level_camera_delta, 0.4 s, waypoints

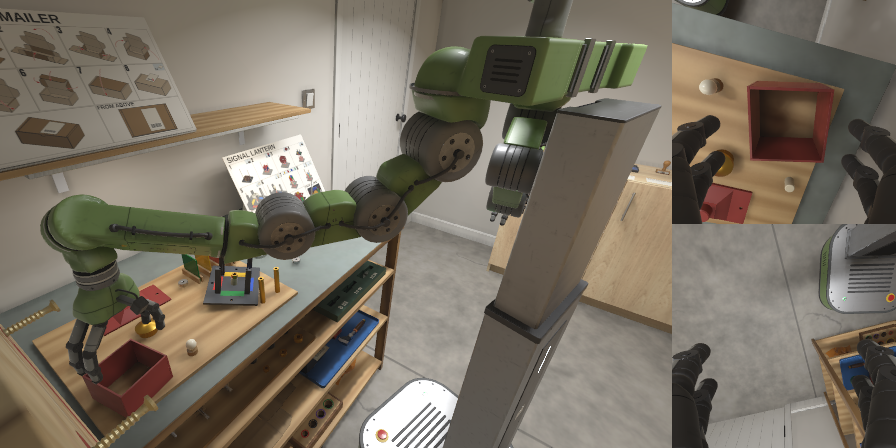R 642 547 1117, 0 100 0, -76 0 -65, 126, tips 18 -74 147, 18 74 147, -18 74 147, -18 -74 147. L -376 509 451, 0 100 0, -39 0 -92, 114, tips 19 65 146, 18 -65 147, -18 -65 147, -18 65 147. Base. Camera 635, 1 48 88, 100 -3 0

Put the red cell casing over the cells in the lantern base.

R494498499501500500500i500500500 L493505499500500499500t500500500i500500499m500500500r500500500 B501501500
